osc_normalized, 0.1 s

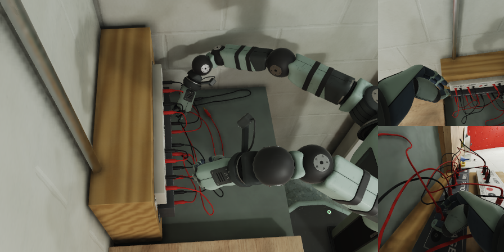R 649 -383 143, 56 -5 -83, 10 99 0, 1, tips 15 29 90, 15 48 93, 5 38 52, -8 36 47. L 584 26 588, 4 -61 -79, -92 -33 20, 9, tips 13 -29 105, 18 -50 105, 3 -50 105, -10 -51 102. Base. Camera 639 380 1363, -2 -50 -87, -100 6 -1

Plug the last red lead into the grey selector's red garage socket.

[0.000, 0.000, 0.000, 0.000, 0.000, 0.000, 1.00, -0.005, -0.023, 0.012, -0.005, 0.031, 0.014, 0.000, 0.000, 0.013, 0.000, 0.001, 0.010, 0.000, 0.000, 0.000, 0.000, 0.000, 0.000, 0.78, 0.000, 0.000, 0.000, 0.000, 0.000, 0.000, 0.000, 0.000, 0.000, 0.000, 0.000, 0.000, 0.000, 0.000, 0.000]
